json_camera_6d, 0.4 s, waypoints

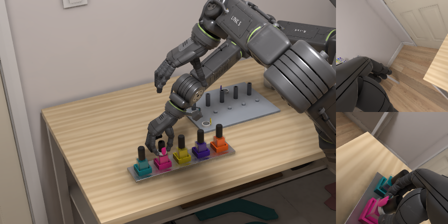R -20 111 1646, 4 86 50, -94 20 -27, 23, tips 12 19 105, 20 54 105, 5 55 105, -8 35 49, -18 34 44. L 31 -63 1253, 4 86 50, 100 -5 -1, 81, tips 13 10 103, 18 -89 104, 3 -90 105, -11 -90 102, -24 -88 86. Base. Camera 993, -4 -86 -51
{"right": {"position": [-0.020, 0.111, 1.646], "rotation": [0.338, 0.462, -0.820, -0.940, 0.203, -0.273], "gripper": 0.023, "thumb": [0.012, 0.019, 0.105], "index": [0.020, 0.054, 0.105], "middle": [0.005, 0.055, 0.105], "ring": [-0.008, 0.035, 0.049], "little": [-0.018, 0.034, 0.044]}, "left": {"position": [0.031, -0.063, 1.253], "rotation": [-0.017, -0.504, 0.863, 0.999, -0.045, -0.007], "gripper": 0.081, "thumb": [0.013, 0.010, 0.103], "index": [0.018, -0.089, 0.104], "middle": [0.003, -0.090, 0.105], "ring": [-0.011, -0.090, 0.102], "little": [-0.024, -0.088, 0.086]}, "base": [0.000, 0.000, 0.000]}

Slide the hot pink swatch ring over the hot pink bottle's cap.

{"right": {"position": [-0.020, 0.101, 1.640], "rotation": [0.338, 0.461, -0.820, -0.940, 0.204, -0.272], "gripper": 0.032, "thumb": [0.012, 0.014, 0.105], "index": [0.020, 0.061, 0.105], "middle": [0.005, 0.062, 0.105], "ring": [-0.008, 0.035, 0.050], "little": [-0.018, 0.034, 0.045]}, "left": {"position": [0.031, -0.063, 1.253], "rotation": [-0.016, -0.503, 0.864, 0.999, -0.045, -0.007], "gripper": 0.081, "thumb": [0.013, 0.010, 0.103], "index": [0.018, -0.089, 0.104], "middle": [0.003, -0.090, 0.105], "ring": [-0.011, -0.090, 0.102], "little": [-0.024, -0.088, 0.086]}, "base": [0.000, 0.000, 0.000]}
